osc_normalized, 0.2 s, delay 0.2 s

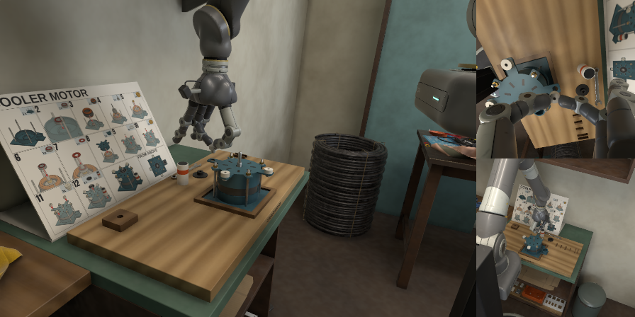R 586 -46 148, 0 0 -100, 91 -41 0, 11, tips 0 -20 158, 30 104 173, 0 14 160, -30 104 173. Camera 305 635 379, 28 -90 -34, -95 -32 6

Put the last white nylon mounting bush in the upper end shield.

[0.000, -0.001, -0.016, -0.003, -0.006, 0.000, 1.00, 0.000, 0.000, 0.000, 0.000, 0.000, 0.000, 0.000, 0.000, 0.000, 0.000, 0.000, 0.000]
